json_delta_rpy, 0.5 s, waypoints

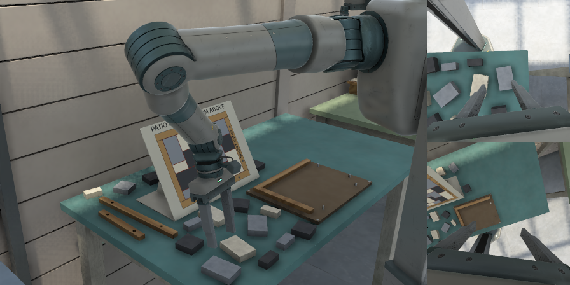R 498 -156 1358, 0 0 -100, 0 -100 0, 128. L 128 481 975, -17 -12 -98, -56 83 0, 73. Base. Camera -787 847 1628, 87 -32 -38, -35 -94 1

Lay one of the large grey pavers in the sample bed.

{"right": {"position": {"x": 0.5, "y": 0.1, "z": 0.3}}, "left": {"position": {"x": -28.4, "y": 12.3, "z": -32.3}, "rotation": {"roll": 0.1, "pitch": 0.0, "yaw": 0.0}}}
